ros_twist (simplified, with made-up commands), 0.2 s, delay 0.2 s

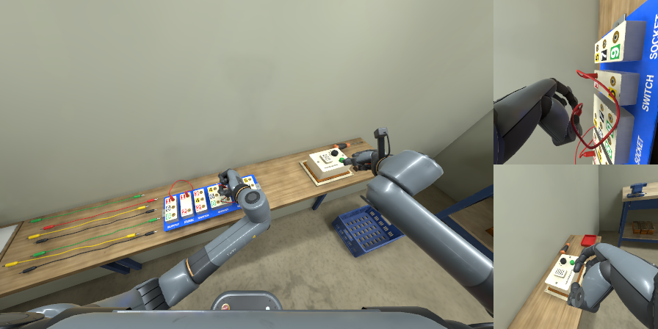R 510 -344 230, 60 39 -70, 40 -90 -16, 9, tips 17 28 107, 26 64 109, 6 44 75, -13 40 67. L 501 103 95, 21 78 -59, -97 11 -20, 0, tips 17 -35 108, 25 -56 110, 6 -45 64, -14 -43 57. Base. Head 0 48. Camera 129 -1 626, 67 0 -74, 0 -100 0

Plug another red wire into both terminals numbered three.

right_twist: {linear: {x: -0.006, y: -0.010, z: -0.001}, angular: {x: 0.00, y: 0.00, z: 0.00}}
right_gripper: {position: 0.009}
right_thumb: {thumb_x: 0.000, thumb_y: 0.000, thumb_z: 0.000}
right_index: {index_x: 0.000, index_y: 0.000, index_z: 0.000}
right_middle: {middle_x: 0.000, middle_y: 0.000, middle_z: 0.000}
right_ring: {ring_x: 0.000, ring_y: 0.000, ring_z: 0.000}
left_twist: {linear: {x: 0.037, y: 0.081, z: 0.002}, angular: {x: 0.00, y: 0.01, z: 0.16}}
left_gripper: {position: 0.000}
left_thumb: {thumb_x: 0.000, thumb_y: 0.000, thumb_z: 0.000}
left_index: {index_x: 0.000, index_y: 0.000, index_z: 0.000}
left_middle: {middle_x: 0.000, middle_y: 0.000, middle_z: 0.000}
left_ring: {ring_x: 0.000, ring_y: 0.000, ring_z: 0.000}
cmd_vel: {linear: {x: -0.062, y: 0.001}, angular: {z: -0.17}}
head: {pan: 0.00, tilt: 0.00}
